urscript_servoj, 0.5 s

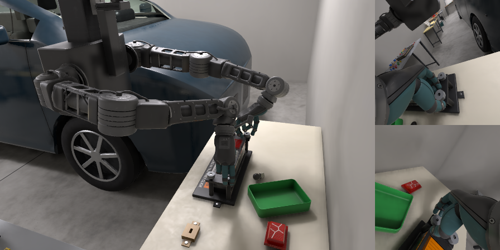R joints 90 22 -103 80 66 -103 136, 600 -171 961, 1 0 -100, 21 -98 0, 31, tips 14 24 124, 25 69 126, 6 70 126, -10 42 57. L joints 84 7 -96 27 120 -108 -131, 600 129 965, 0 0 -100, 90 44 0, 30, tips 16 -23 124, 24 -68 125, 6 -69 125, -10 -42 57. Torso joints 369. Base. Camera 770 -866 1517, -36 82 -45, 93 37 -6
servoj([1.5704, 0.3901, -1.8053, 1.3986, 1.1547, -1.8017, 2.3684]) # right
rq_move(174) # right
set_thumb([0.014, 0.024, 0.124]) # right
set_index([0.025, 0.069, 0.126]) # right
set_middle([0.006, 0.070, 0.126]) # right
set_ring([-0.010, 0.042, 0.057]) # right
servoj([1.4714, 0.1137, -1.6723, 0.4724, 2.1017, -1.8781, -2.2867]) # left
rq_move(174) # left
set_thumb([0.016, -0.023, 0.124]) # left
set_index([0.024, -0.068, 0.125]) # left
set_middle([0.006, -0.069, 0.125]) # left
set_ring([-0.010, -0.042, 0.057]) # left
set_torso([0.369])
set_base([0.000, 0.000, 0.0000])

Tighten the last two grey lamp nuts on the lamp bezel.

servoj([1.6953, 0.6750, -1.9491, 1.7786, 0.9110, -1.2349, 1.6500]) # right
rq_move(161) # right
set_thumb([0.015, 0.022, 0.124]) # right
set_index([0.024, 0.072, 0.126]) # right
set_middle([0.007, 0.072, 0.126]) # right
set_ring([-0.010, 0.040, 0.066]) # right
servoj([1.5105, 0.5309, -1.7065, 1.0971, 2.2503, -1.2610, -1.4359]) # left
rq_move(163) # left
set_thumb([0.015, -0.022, 0.124]) # left
set_index([0.024, -0.071, 0.125]) # left
set_middle([0.006, -0.071, 0.125]) # left
set_ring([-0.010, -0.041, 0.065]) # left
set_torso([0.368])
set_base([0.000, 0.000, -0.0001])
